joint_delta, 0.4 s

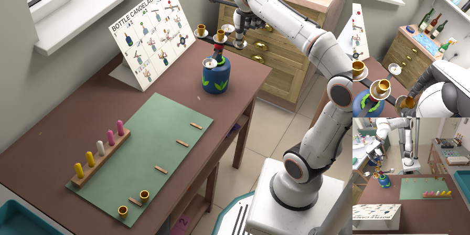R joints 34 -12 99 -56 86 36, 393 -341 1061, 1 0 -100, 0 -100 0, 10, tips 22 45 176, 22 89 178, 9 64 88, -14 61 79, -31 60 72. Torso joints 321. Camera 188 834 1934, 24 -62 -75, -93 -37 1

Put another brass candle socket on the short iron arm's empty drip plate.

R500501501500499501504t488498500i511502500m500499505r500499505l501499504
